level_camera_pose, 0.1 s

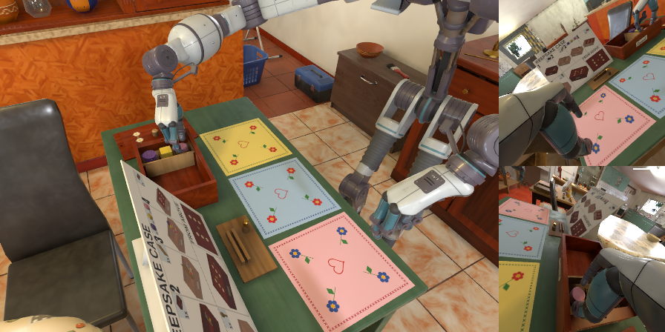R -223 617 802, 14 99 0, -6 1 -100, 23, tips 22 28 153, 22 87 155, 9 55 79. L 305 541 408, -1 100 1, 95 0 31, 32, tips 21 -22 153, 22 -95 155, 8 -55 93. Base. Camera 695, 0 67 74, 100 0 0
R444654450514599500494501400023t500500500i500500500m500500500 L576635352499600501595500531032t500500500i500500500m500500500 B500500500

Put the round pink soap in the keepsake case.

R443645449514599499492500400026t500497500i499501500 L576635352499600501595500531033t499500500i500499500
